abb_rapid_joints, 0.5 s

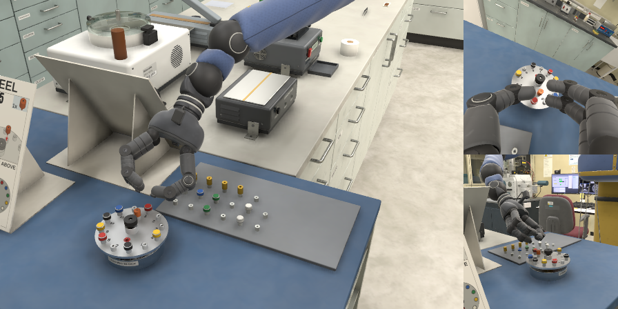R joints 68 36 -92 84 -26 17 126, 876 34 102, 15 82 -55, 95 2 30, 17, tips 0 -20 158, 15 19 160, -15 19 161. Torso joints 875. Base. Camera 490 667 659, 27 -79 -55, -95 -32 0
MoveAbsJ [68.1,35.8,-91.8,84.0,-26.4,16.8,126.0], vmax, fine, tool0;
g_MoveTo 16.5;
Set_thumb [0.0,-20.2,158.5];
Set_index [15.2,18.8,160.2];
Set_middle [-15.2,18.9,160.6];
Set_torso [875.1];
Set_base [0.0,0.0,0.0];

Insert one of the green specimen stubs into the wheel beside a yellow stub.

MoveAbsJ [77.2,31.0,-96.7,84.6,-41.3,8.4,131.7], vmax, fine, tool0;
Set_thumb [0.0,-20.1,158.5];
Set_index [15.2,18.4,160.3];
Set_middle [-15.2,18.8,160.6];
Set_torso [874.2];
